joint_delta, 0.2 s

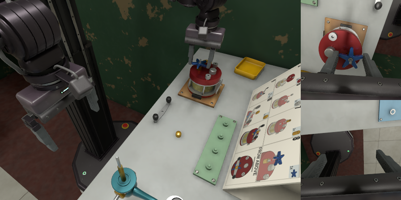R joints -49 -8 9 133 -14 -83 2, 209 -243 177, 0 0 -100, 0 -100 0, 110. L joints -21 2 -3 109 -18 -88 -62, 338 188 126, 0 0 -100, -99 -11 0, 53. Torso joints 916. Base. Camera 485 -369 489, -39 60 -70, 86 51 -3

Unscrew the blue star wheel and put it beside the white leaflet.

L501505474499626499677490 B500500500
